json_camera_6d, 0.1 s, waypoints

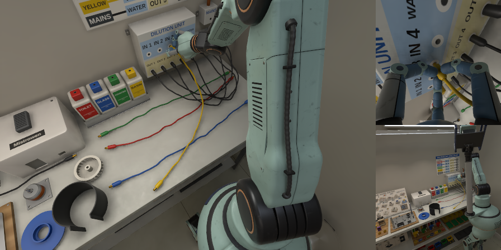R -63 -324 763, -62 -23 75, 0 96 29, 11, tips 0 -10 129, 14 5 132, -14 7 132. Base. Head -32 58. Camera 695, 0 -53 -85
{"arm": {"position": [-0.063, -0.324, 0.763], "rotation": [0.787, -0.179, 0.590, 0.002, 0.958, 0.288], "gripper": 0.011, "thumb": [0.000, -0.010, 0.129], "index": [0.014, 0.005, 0.132], "middle": [-0.014, 0.007, 0.132]}, "base": [0.000, 0.000, 0.000], "head": [-0.557, 1.011]}

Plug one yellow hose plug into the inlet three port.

{"arm": {"position": [-0.066, -0.328, 0.766], "rotation": [0.786, -0.183, 0.590, 0.002, 0.956, 0.294], "gripper": 0.001, "thumb": [0.000, -0.006, 0.127], "index": [0.000, 0.000, 0.122], "middle": [0.001, 0.000, 0.121]}, "base": [0.000, 0.000, 0.001], "head": [-0.550, 1.002]}
